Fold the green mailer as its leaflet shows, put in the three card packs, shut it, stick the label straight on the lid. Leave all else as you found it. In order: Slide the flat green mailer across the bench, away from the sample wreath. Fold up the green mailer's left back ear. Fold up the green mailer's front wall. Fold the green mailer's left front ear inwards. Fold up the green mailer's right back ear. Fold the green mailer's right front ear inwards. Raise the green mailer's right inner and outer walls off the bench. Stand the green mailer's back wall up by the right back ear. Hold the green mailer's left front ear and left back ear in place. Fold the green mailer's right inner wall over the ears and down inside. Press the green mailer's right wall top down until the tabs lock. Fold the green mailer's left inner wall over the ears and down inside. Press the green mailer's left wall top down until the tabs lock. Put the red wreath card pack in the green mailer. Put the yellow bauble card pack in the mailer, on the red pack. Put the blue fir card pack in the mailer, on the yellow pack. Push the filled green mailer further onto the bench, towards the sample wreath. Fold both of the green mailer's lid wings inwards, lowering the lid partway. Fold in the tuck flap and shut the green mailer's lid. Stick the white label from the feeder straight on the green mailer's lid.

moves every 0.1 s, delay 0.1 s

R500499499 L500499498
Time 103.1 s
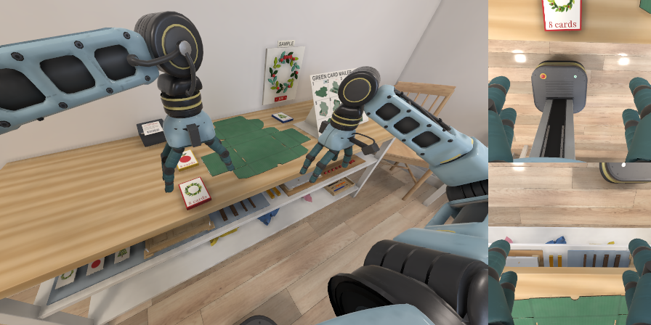C540 R558579338500600500412500453111t519434631i519566631m481566631r481434631e609557292 L474560315500600500589500546112t519566631i519434631m481434631r481566631e423519259

B500498500
B501492500
L500500499 B503483500
B504474499
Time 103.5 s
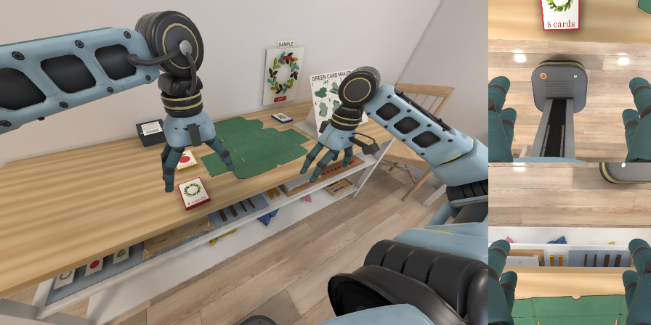C540 R558578338500600500412500453111t519434631i519566631m481566631r481434631e609557292 L475560315500600500589500546112t519566631i519434631m481434631r481566631e424519260

B505466499
B506460499
B507454499
B507449499
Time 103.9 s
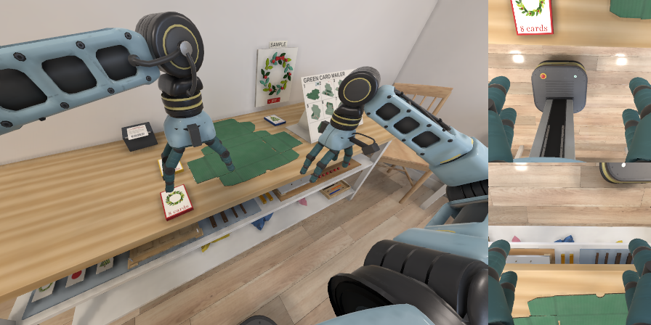C540 R558579338500600500411500453111t519434631i519566631m481566631r481434631e607557291 L475560315500600500589500546112t519566631i519434631m481434631r481566631e422519258

B508444499
B508441498
B509440498
B509439499
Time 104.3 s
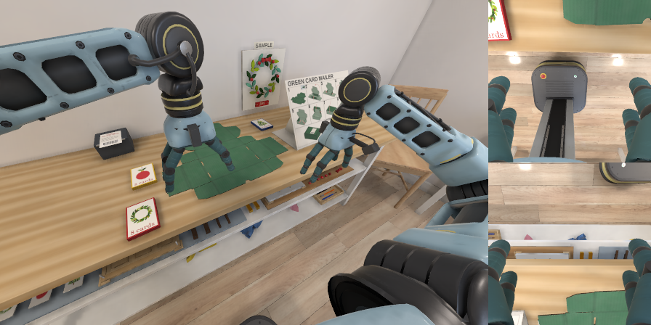C540 R558579338500600500411500453111t519434631i519566631m481566631r481434631e608557292 L475560315500600500589500546112t519566631i519434631m481434631r481566631e423519260

R498499498 B509440499
B508441499
B508444499
B507448499
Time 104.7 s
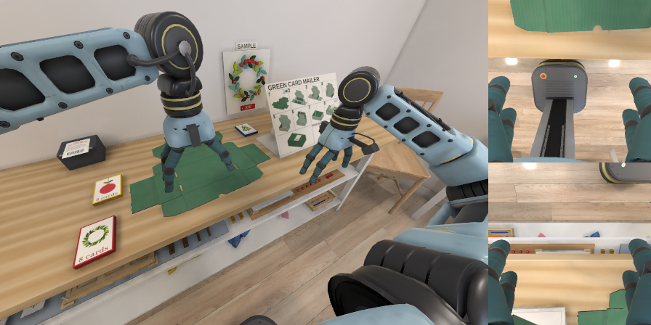C540 R558579338500600500412500453111t519434631i519566631m481566631r481434631e606557290 L474560315500600500589500546112t519566631i519434631m481434631r481566631e420519257

B507454498
B506460499
B505467499
B504474500
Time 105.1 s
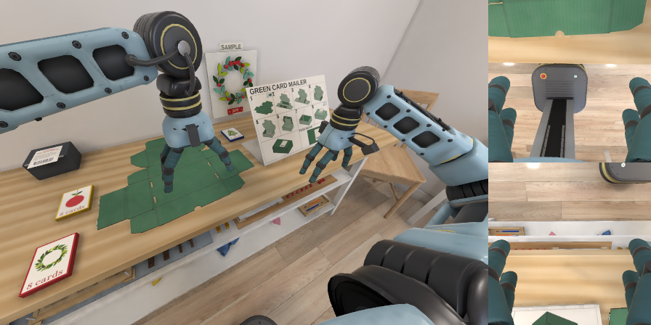C540 R558579338500600500412500453111t519434631i519566631m481566631r481434631e607557290 L474560315500600500589500546112t519566631i519434631m481434631r481566631e421519258

B503482500
B501490500
hold
hold
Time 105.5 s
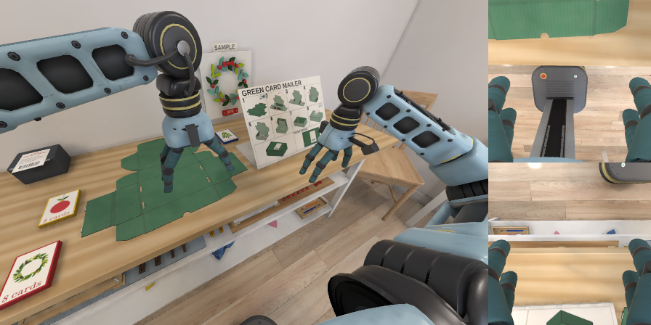C540 R557579338500600500412500453111t519434631i519566631m481566631r481434631e608557291 L474560315500600500589500546112t519566631i519434631m481434631r481566631e422519259

hold
hold
hold
hold
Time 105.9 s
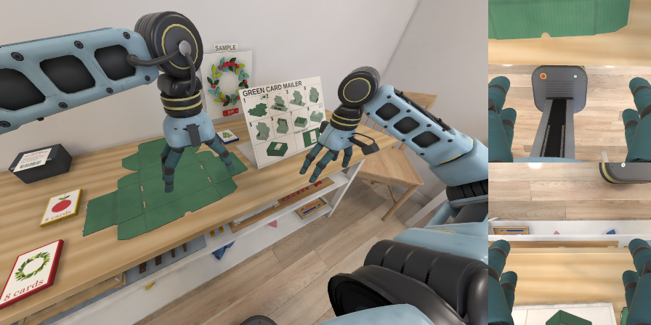C540 R558579338500600500412500453111t519434631i519566631m481566631r481434631e609557292 L474560315500600500589500546112t519566631i519434631m481434631r481566631e423519260

hold
hold
L500500498500500499500
L504500498500500496500
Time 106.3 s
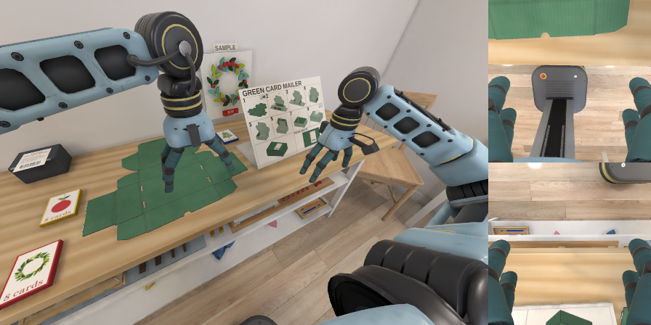C540 R558579338500600500412500453111t519434631i519566631m481566631r481434631e609557292 L474560315500600500589500546112t519566631i519434631m481434631r481566631e423519260

L512501497500501491500e497501499
L521501496499501483500e493501498
L531498494498500475500e489501496
L539493493498499466500e484503495
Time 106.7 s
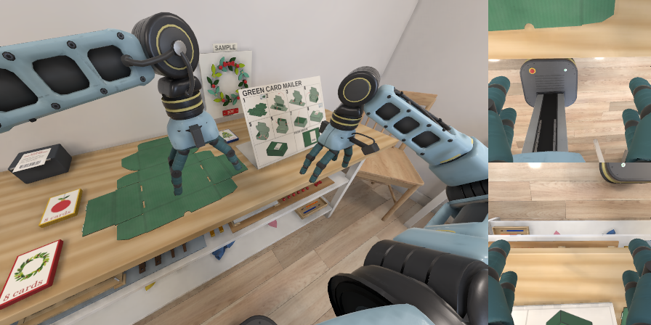C540 R558579338500600500412500453111t519434631i519566631m481566631r481434631e609557292 L482560314518598498588485545112t519566631i519434631m481434631r481566631e421519259

L545484494497496459500e480505493
L547471496496491452500e476506491
L544457502495484447500e473507490
L535444512493477443500e470509487
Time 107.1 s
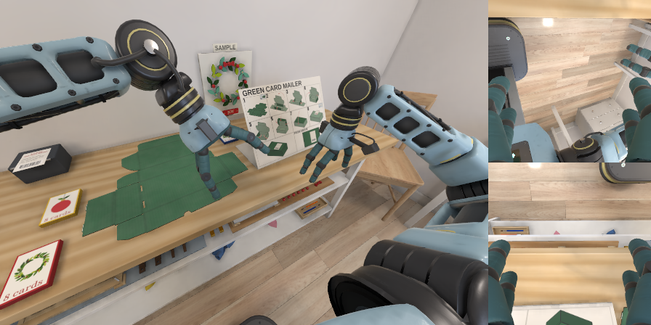C540 R558579338500600500412500453111t519434631i519566631m481566631r481434631e609557292 L497554313560580498569450552112t519566631i519434631m481434631r481566631e416520257

L518434525490469441500e468511485
L494432540485461441500e467512483
L466441554481453444500e467513480
L436459566477445450500e468512478
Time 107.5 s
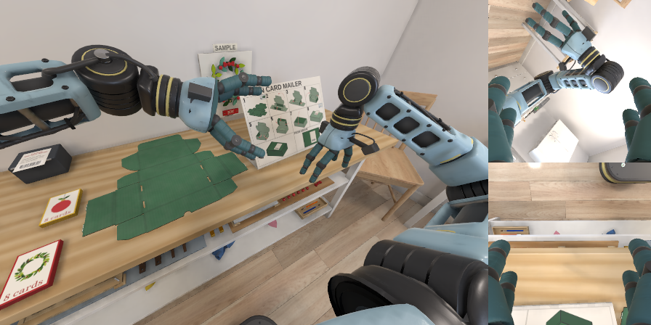C540 R558579338500600500412500453111t519434631i519566631m481566631r481434631e609557292 L504530323594525522500433574112t519566631i519434631m481434631r481566631e405523252

L410483569474440459500e471510476
L390509562469438467500e473508474
L377535546465438475500e475508473
L370554525461440479500e477508473
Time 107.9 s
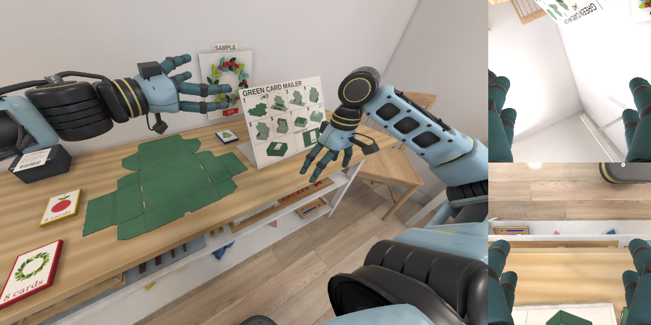C540 R558579338500600500412500453111t519434631i519566631m481566631r481434631e609557292 L472524348562502579424476560112t519566631i519434631m481434631r481566631e395525243

L368565503457444482500e480508473
L376571481454449484500e482508474
L394572461453458486500e485508476
L419568445453467486500e487508479
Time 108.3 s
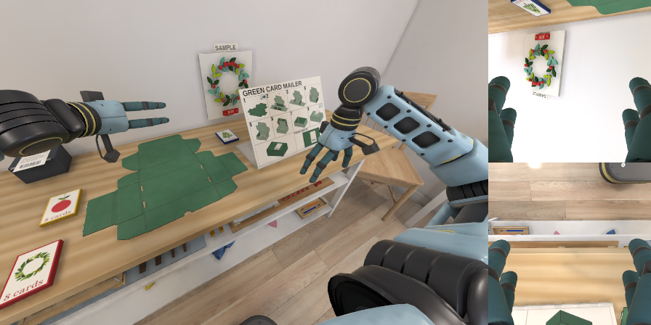C540 R558579338500600500412500453111t519434631i519566631m481566631r481434631e609557292 L425548350506540591401513501112t519566631i519434631m481434631r481566631e387529233

L443559438456476486500
L463547438461483487500
L478535444467489489500
L488524454474493491500
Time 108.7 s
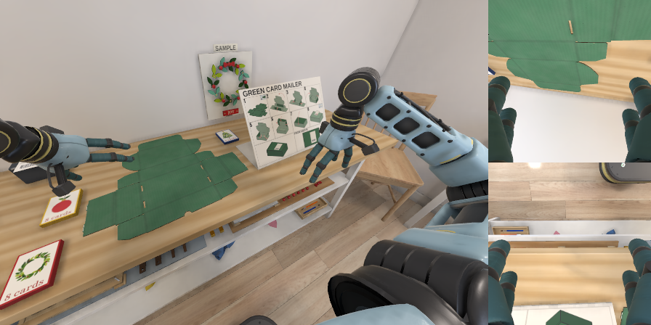C540 R558579338500600500412500453111t519434631i519566631m481566631r481434631e609557292 L405569329494580560409520465112t519566631i519434631m481434631r481566631e382532225

L494515467482496493500
L497508481489498496500
hold
hold
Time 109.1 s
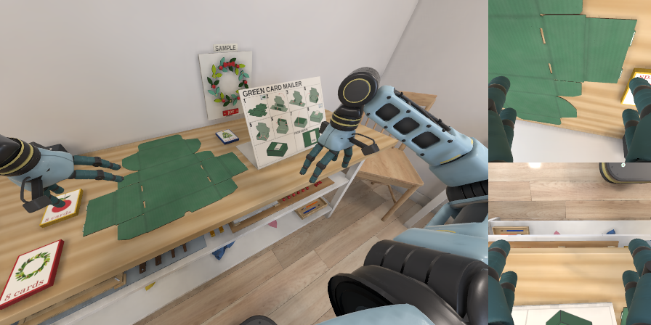C540 R558579338500600500412500453111t519434631i519566631m481566631r481434631e609557292 L403574318498591542412518457112t519566631i519434631m481434631r481566631e381534222

hold
hold
hold
L500499498
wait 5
R499500499500501501500
R499501500500501502500
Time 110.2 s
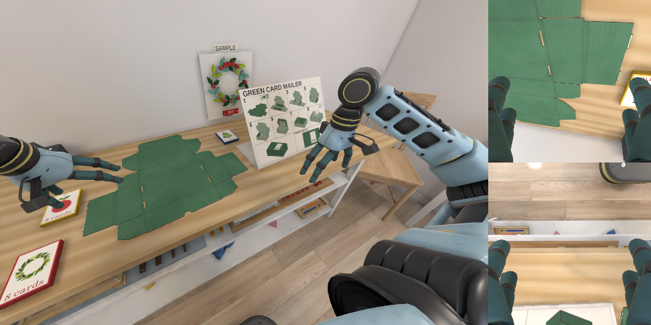C540 R558579338500600500412500453111t519434631i519566631m481566631r481434631e609557292 L403575318498591541412518456112t519566631i519434631m481434631r481566631e381533223

R498502501500502503500
R497503501500502504500e499505500
R495504501500502505500
R493505502500503506500e499510501 Le500502501
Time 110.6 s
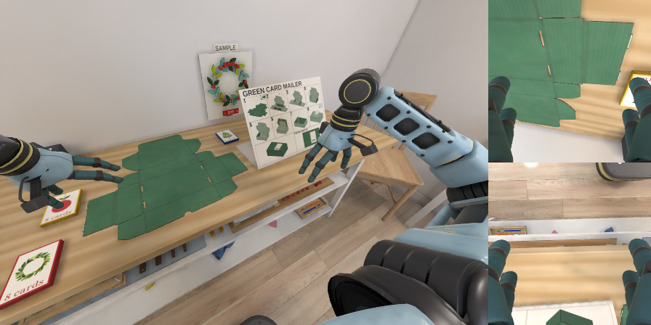C540 R557580339497600500411497455111t519434631i519566631m481566631r481434631e609558291 L403574318498591541412518456112t519566631i519434631m481434631r481566631e381533223

R491506503499503507500e498509502
R488506504499503509500e497512503 Le500497499
R485507504499503510500e497513503
R481507504499502511500e495514505
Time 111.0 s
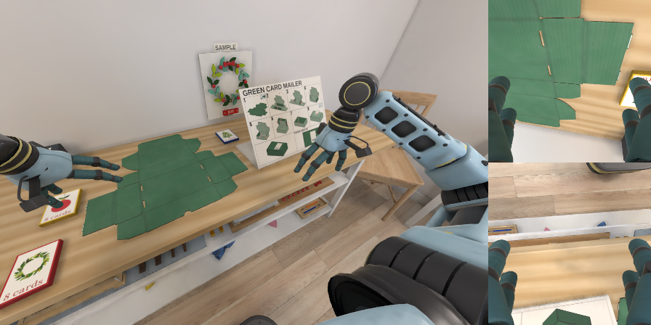C540 R554582340488599499410489458111t519434631i519566631m481566631r481434631e609561292 L403574318498591541412518456112t519566631i519434631m481434631r481566631e381533223

R477507504499501511500e494513507
R472506505499501512500e492514509
R468505505499500512500e490514512
R463502505499499512500e487515515
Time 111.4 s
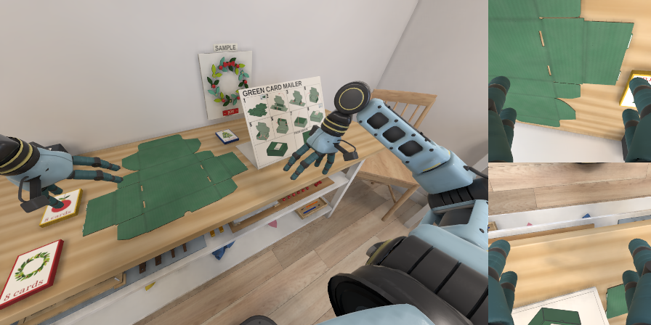C540 R546584342475597498411476461111t519434631i519566631m481566631r481434631e607566294 L403574318498591541412518456112t519566631i519434631m481434631r481566631e381533223

R459500504499498512500e485513517
R455497503500497512500e483510519
R453495501500496511500e481507521
R451493499501495509500e479503523
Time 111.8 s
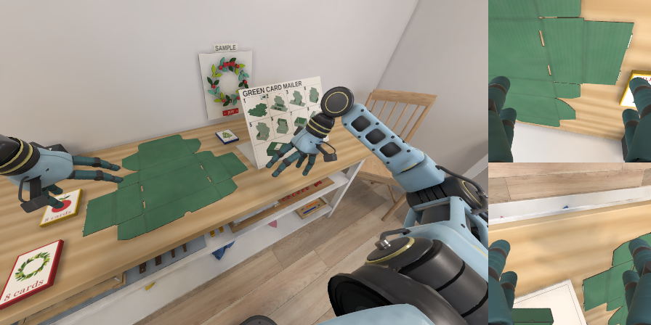C540 R532585344462592496416463459111t519434631i519566631m481566631r481434631e602570300 L403574318498591541412518456112t519566631i519434631m481434631r481566631e381533223

R450491498501494508500e478497524
R450489497502494506500e478491524
R451487495503494505500e478486523
R454486493504494503500e480481521
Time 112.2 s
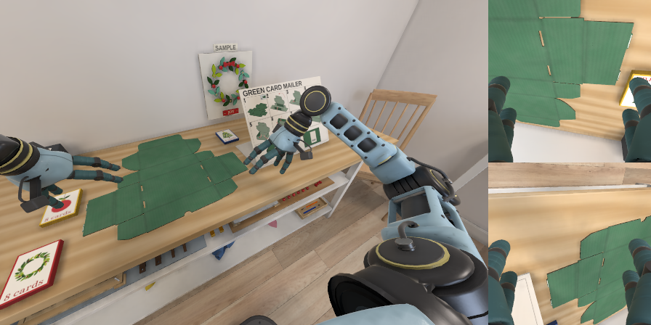C540 R514582344454588493423456453111t519434631i519566631m481566631r481434631e594570308 L403574318498591541412518456112t519566631i519434631m481434631r481566631e381533222

R458486493505495501500e481478519
R463487494505496500500e481474517 L500499498
R468488495506497499500e483472514
R473489496507498498500e485469511 Le500500499
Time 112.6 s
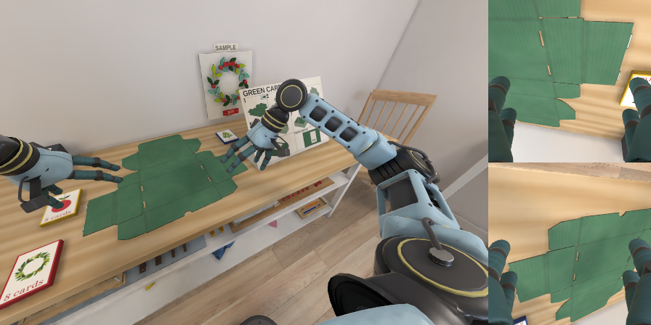C540 R498578342453588495427458446111t519434631i519566631m481566631r481434631e587562316 L403574318498591541412518456112t519566631i519434631m481434631r481566631e381533222

R479490498507499497500e487468507
R484490501507500496500e489469505
R489490503507502496500e491469502
R492491505508503496500e492469500
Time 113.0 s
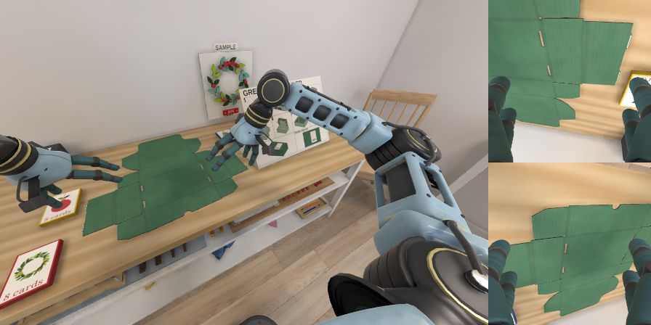C540 R490574342457590501426466442111t519434631i519566631m481566631r481434631e582551319 L403574318498591541412518456112t519566631i519434631m481434631r481566631e381532222

R496492506508503496500e494472498 L500500499
R499493507507503496500e496476497
R501493507506503497500e497478496
R502493507505504497500e497481496
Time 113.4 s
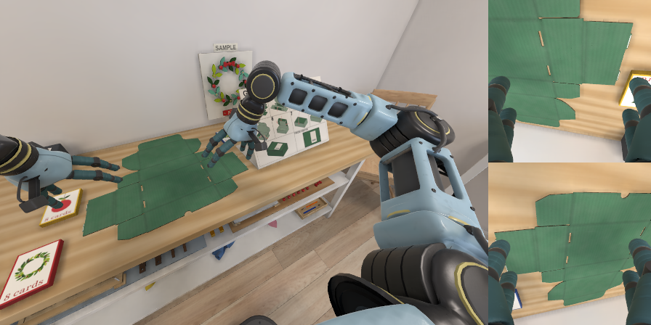C540 R488572345462592511423475442111t519434631i519566631m481566631r481434631e580541319 L403574318498591541412518456112t519566631i519434631m481434631r481566631e381533222

R502494506504503498500e498484496
R502495505503503498500e498488497
R502496503503502499500e499492498
Re499496499
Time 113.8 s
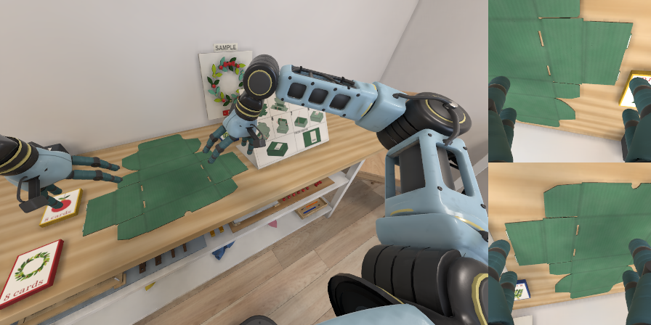C540 R489570347465592517420480444111t519434631i519566631m481566631r481434631e580535317 L403574318498591541412518456112t519566631i519434631m481434631r481566631e381533222

hold
hold
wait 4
R501499498
hold
